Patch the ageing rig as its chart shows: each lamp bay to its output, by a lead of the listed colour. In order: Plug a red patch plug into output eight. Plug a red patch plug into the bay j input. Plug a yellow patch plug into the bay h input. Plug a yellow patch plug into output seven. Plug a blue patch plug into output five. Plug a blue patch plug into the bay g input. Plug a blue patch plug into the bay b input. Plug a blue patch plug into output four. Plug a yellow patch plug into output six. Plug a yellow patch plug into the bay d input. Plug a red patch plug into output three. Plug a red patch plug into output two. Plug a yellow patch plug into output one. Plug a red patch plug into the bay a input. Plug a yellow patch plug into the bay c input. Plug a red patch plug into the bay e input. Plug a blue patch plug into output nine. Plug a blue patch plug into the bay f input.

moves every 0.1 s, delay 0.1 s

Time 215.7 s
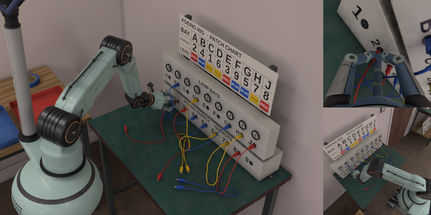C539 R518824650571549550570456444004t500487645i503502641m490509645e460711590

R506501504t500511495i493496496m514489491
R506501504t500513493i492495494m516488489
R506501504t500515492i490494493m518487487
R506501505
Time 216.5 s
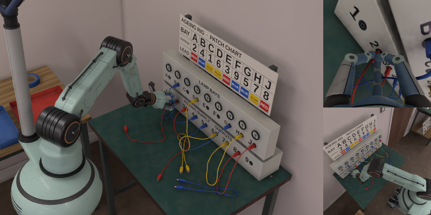C539 R519824651571550550570456444002t500487645i501500640m489508645e460712589

R505502503
R500501500
R497501498
R499501499
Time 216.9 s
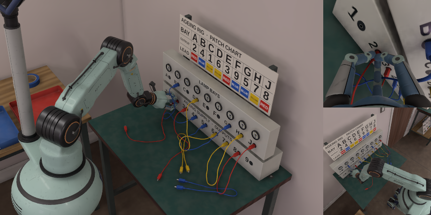C539 R520824652571549550570456444002t500488645i501501640m490508645e461712589

R501501500t500513494i493496495m516488490
R501501501t500514492i491495493m518487488
Rt500513493i493496495m516488489
Rt500515492i491494494m519487488
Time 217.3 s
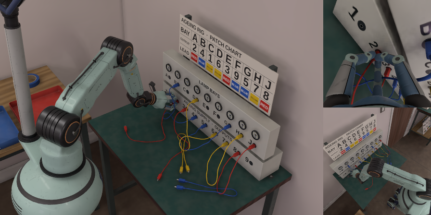C539 R520824652571549550570456443002t500488645i501501640m490509645e461712590

hold
Rt500514492i491495494m518487488
Rt500510495i496498498m513490492
Rt500500499i507504503m502496498
Rt500494501i514508506m495500501
Rt500493501i516509506m494500501
Rt500494501i510506503m493500501
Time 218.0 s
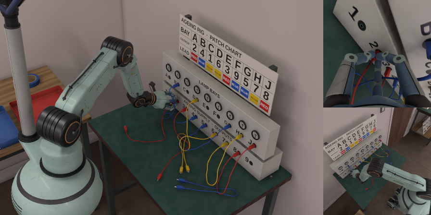C539 R520824652571549550570456443009t500486646i507504643m488509646e461712590

R500500500t500498501i504502501
R499500499
R498500498t500501500m500501500
R498500499m501500500
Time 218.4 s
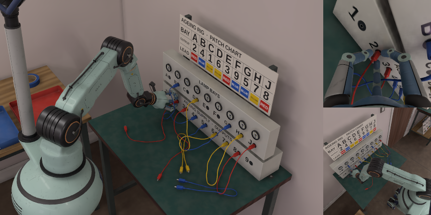C539 R520824652571549550570456444023t500480647i516510646m482509647e461712590

hold
Rm501500500
hold
R498499498t500498500i501501500m499501500
R488496493
